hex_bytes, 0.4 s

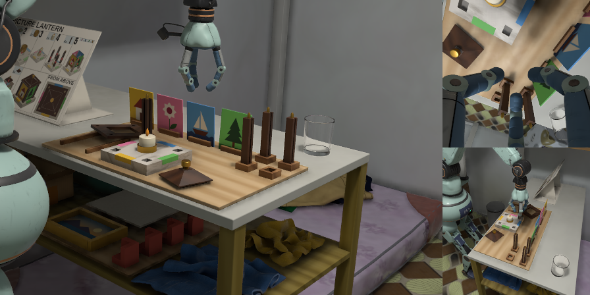R -39 321 1483, 0 100 0, 64 0 77, 35, tips 0 -26 146, 22 13 146, -22 12 146. Base. Camera 1298, 1 30 95, 100 -4 0

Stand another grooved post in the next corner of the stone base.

39595A88F8097FD7E1C08800800800800800800800800800800800800
